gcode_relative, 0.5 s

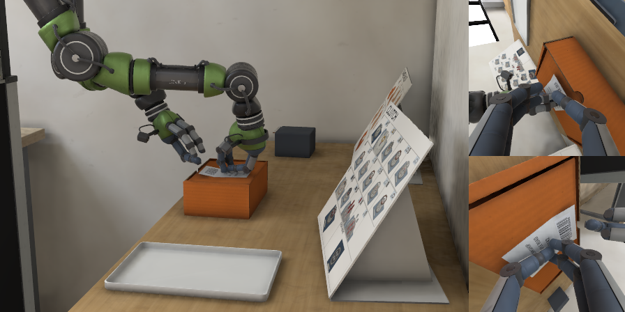R 557 -19 970, -44 44 -79, -80 21 56, 0, tips 0 2 142, 12 12 146, -12 6 148. L 472 -26 1002, 74 -47 -48, -18 54 -82, 14, tips 0 16 146, 12 -15 147, -12 -15 147. Base. Camera 904 -1536 1367, -21 95 -23, 98 22 -1

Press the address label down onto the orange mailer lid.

T2 G91 G1 X-2.3 Y0.0 Z1.2
